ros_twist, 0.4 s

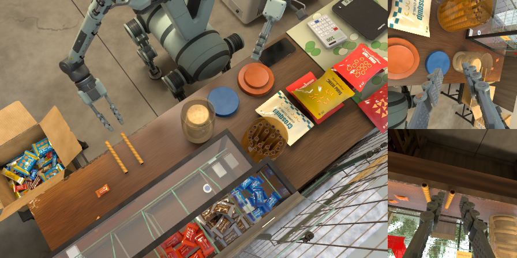R 357 -537 47, 71 0 -71, 0 100 0, 30. L 511 -49 244, 32 -56 -76, 37 -67 65, 40. Camera 832 -517 1050, -27 18 -94, 59 81 -1

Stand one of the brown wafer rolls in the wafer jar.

right_twist: {linear: {x: 0.065, y: -0.001, z: -0.064}, angular: {x: 0.00, y: 0.00, z: 0.00}}
right_gripper: {position: 0.020}
left_twist: {linear: {x: 0.000, y: 0.000, z: 0.000}, angular: {x: 0.00, y: 0.00, z: 0.00}}
left_gripper: {position: 0.040}
